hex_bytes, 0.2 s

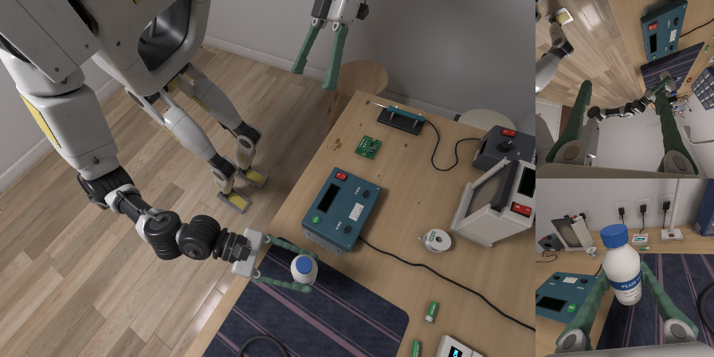R 3 606 83, 91 31 -27, -28 0 -96, 50. L 47 437 504, -36 79 -49, 48 -30 -83, 124. Camera 739, -12 87 47, 99 14 0

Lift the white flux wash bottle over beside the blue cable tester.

82F8017F1800800800A46800800800800800800000
